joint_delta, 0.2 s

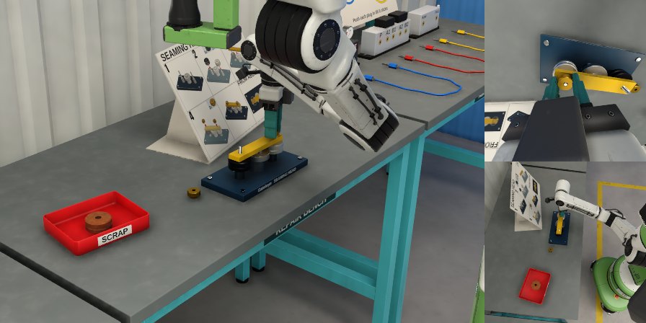R joints -65 -47 102 106 49 -110 157, 512 -466 99, 0 0 -100, -3 100 0, 29. Torso joints 482. Base. Camera 28 1107 797, 30 -85 -43, -94 -34 1

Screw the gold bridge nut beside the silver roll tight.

R497506507499494496534511 B500500500
